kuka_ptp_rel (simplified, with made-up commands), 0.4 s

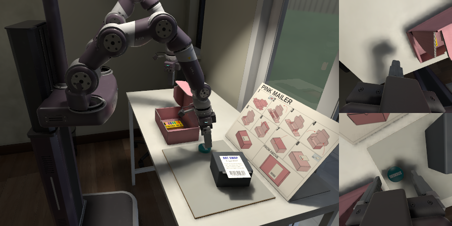R joints -1 41 21 90 -7 16 14, 525 -184 887, 20 -3 -98, -11 -99 1, 84. L joints 1 36 -12 123 -1 33 -31, 427 197 998, 0 1 -100, -50 -86 -1, 0. Torso joints 746. Base. Camera 225 -980 1433, 15 88 -46, 99 -15 4

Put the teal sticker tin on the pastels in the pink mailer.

R: PTP_REL {A1 -0.20, A2 4.40, A3 1.44, A4 -2.68, A5 -1.83, A6 -2.95, A7 2.12}
R: GRIP(70.3)
L: PTP_REL {A1 0.01, A2 -0.02, A3 0.01, A4 0.04, A5 0.00, A6 -0.05, A7 -0.01}
